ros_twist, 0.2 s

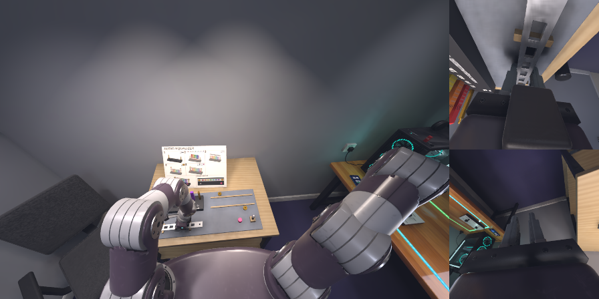R 221 -466 213, 18 -31 -93, 28 92 -26, 22. L 353 229 31, -2 42 -91, -100 0 2, 30. Base. Camera 24 -9 931, 72 -6 -70, -9 -100 0

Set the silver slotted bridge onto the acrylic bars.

right_twist: {linear: {x: 0.000, y: 0.000, z: 0.000}, angular: {x: 0.00, y: 0.00, z: 0.00}}
right_gripper: {position: 0.022}
left_twist: {linear: {x: 0.005, y: 0.002, z: 0.028}, angular: {x: 0.00, y: 0.00, z: 0.00}}
left_gripper: {position: 0.000}
cmd_vel: {linear: {x: 0.000, y: 0.000}, angular: {z: 0.00}}
